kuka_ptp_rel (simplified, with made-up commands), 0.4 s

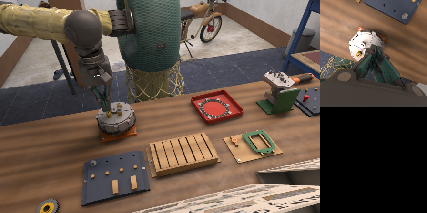R joints 121 55 70 97 -71 -94 -142, 742 -346 131, -1 0 -100, 3 -100 0, 1. Torso joints 458. Base. Camera 1266 -307 529, -73 19 -65, 29 96 -4

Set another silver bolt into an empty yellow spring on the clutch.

PTP_REL {A1 -0.56, A2 0.21, A3 -0.77, A4 0.75, A5 -0.54, A6 1.31, A7 0.27}
GRIP(0.0)
